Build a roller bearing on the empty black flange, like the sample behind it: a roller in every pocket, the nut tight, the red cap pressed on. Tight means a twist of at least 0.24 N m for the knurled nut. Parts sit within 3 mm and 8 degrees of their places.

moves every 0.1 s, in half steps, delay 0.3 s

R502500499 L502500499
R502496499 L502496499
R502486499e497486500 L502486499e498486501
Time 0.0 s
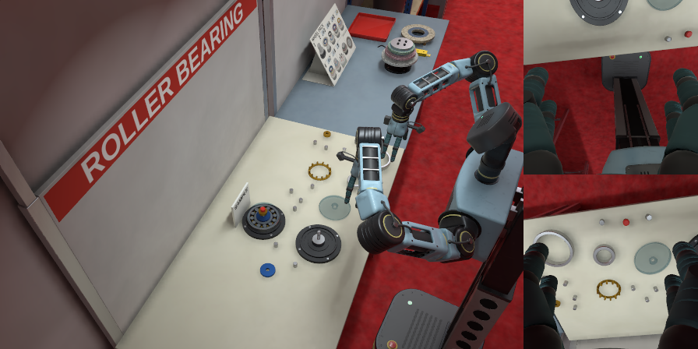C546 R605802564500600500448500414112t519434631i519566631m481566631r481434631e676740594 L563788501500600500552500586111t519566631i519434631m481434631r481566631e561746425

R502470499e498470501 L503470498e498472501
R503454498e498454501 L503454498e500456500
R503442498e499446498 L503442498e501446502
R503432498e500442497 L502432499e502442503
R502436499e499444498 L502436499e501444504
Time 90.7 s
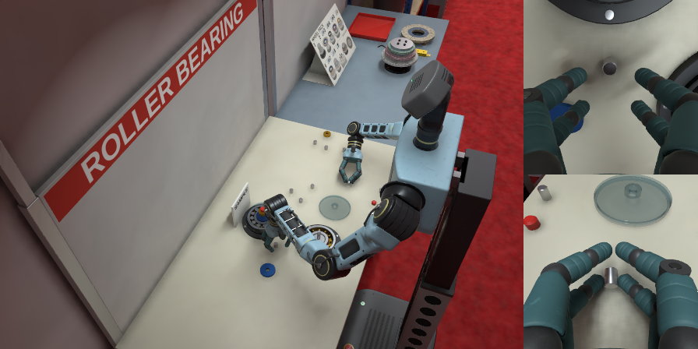C546 R572869586477550416403500526001t518495631i519511632m481515632r481485632e629802584 L494865504500600500594500535043t519530631i519470631m481470631r481530631e535803439

Rt500505498i500496497m500494498r500507498
hold
hold
hold
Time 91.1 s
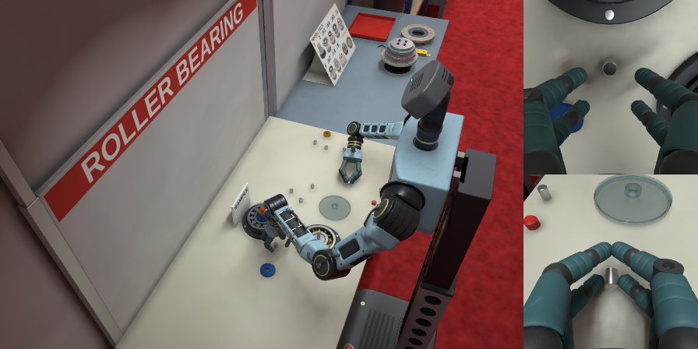C546 R572869586478550417403500526000t518495632i519508632m481515631r481485631e629802584 L494865504500600500594500535043t519530631i519470631m481470631r481530631e535803439

hold
hold
Rr500505498
hold
hold
Rt500502499
R502500499498500501500i500496498
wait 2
R501498497
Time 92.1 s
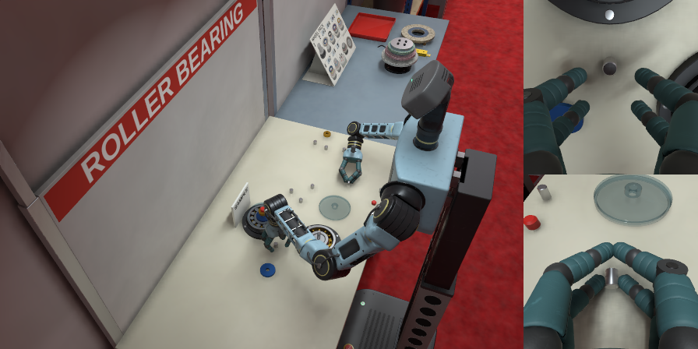C546 R572869586478550417403500526000t518496631i519509631m481515631r481487631e629802584 L494865504500600500594500535043t519530631i519470631m481470631r481530631e535803439

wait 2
R501496497
R501492497
R501484497
R501478497504502500500
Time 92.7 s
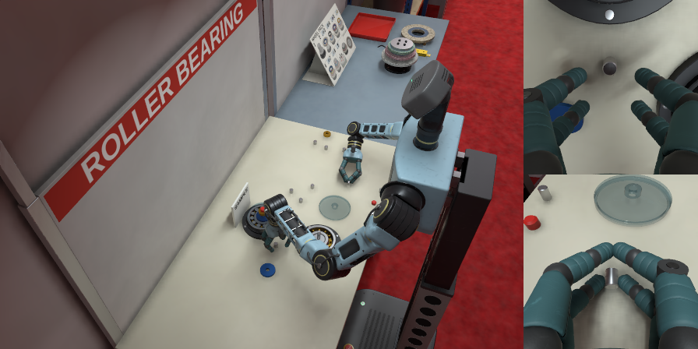C546 R572869587477550416403500526000t518496631i519509631m481515631r481487631e629802584 L494865504500600500594500535043t519530631i519470631m481470631r481530631e535803439

R500474496516502497500
R500476491527500492500
R499482487537500490500
R499490487541500489500
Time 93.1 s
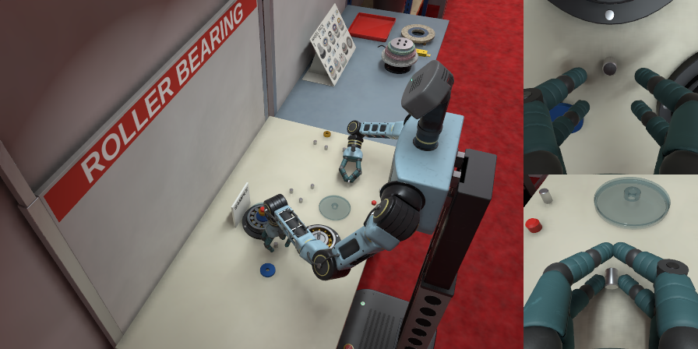C546 R572867587477550417404500526000t518496631i519509631m481515631r481487631e630801584 L494866504500600500594500535043t519530631i519470631m481470631r481530631e535803439

R497496488541500489500
R498498490541500489500t500501498
R497498488541500489500i500497498
R500500489542500491500
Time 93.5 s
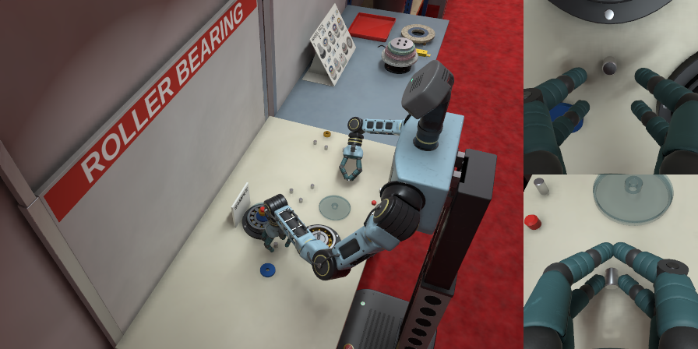C546 R572865586480567428404500526000t518496631i519509631m481515631r481487631e640799584 L494865504500600500594500535043t519530631i519470631m481470631r481530631e535803439

R499500487542500491500t500502499
R499500487542500491500i500497499
R498500490541500489500
R498502490541500489500
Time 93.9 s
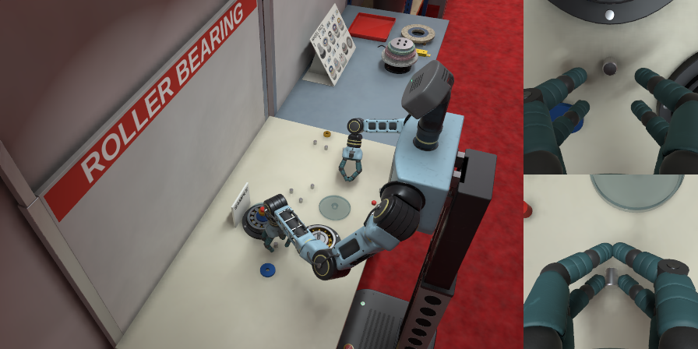C546 R571866585486583447404500526000t518495630i519509630m481515631r481487631e646796584 L494866504500600500594500535043t519530631i519470631m481470631r481530631e535803440

R498504490544500490500
R498504490544500490500
R499504492544500490500
R499504492541500489500
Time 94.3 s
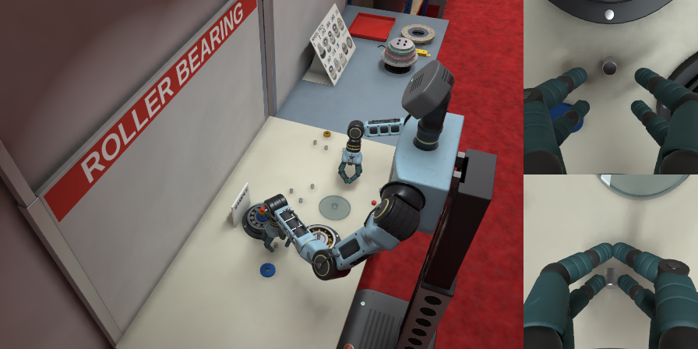C546 R571866584492595468404500526000t518495630i519509630m481515631r481487631e648794585 L494865504500600500594500535043t519530631i519470631m481470631r481530631e535803439

R499504492541500489500
R499506492541500489500
R499508494530500493500
R500512496
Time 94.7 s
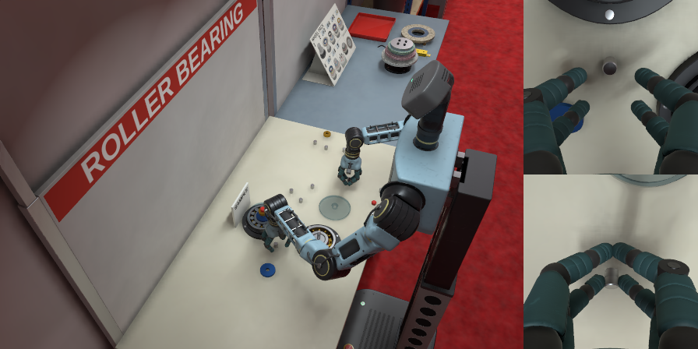C546 R571867583497599490404500526000t518495630i519509630m481515631r481487631e647795585 L494865504500600500594500535043t519530631i519470631m481470631r481530631e535803439

hold
hold
hold
R501500497
